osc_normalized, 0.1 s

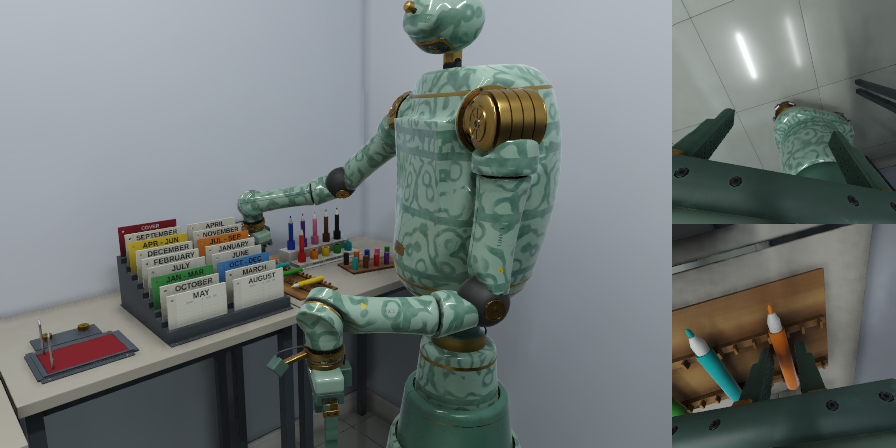R 437 -580 830, -11 -24 -96, 50 -85 16, 26. L 355 247 775, 0 0 -100, 0 -100 0, 110. Base. Camera 474 1032 1321, -17 -96 -23, -98 18 -1

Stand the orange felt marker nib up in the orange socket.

[0.001, -0.003, -0.007, 0.007, -0.006, 0.000, 0.54, 0.000, 0.000, 0.000, 0.000, 0.000, 0.000, -1.00, 0.000, 0.000, 0.000]
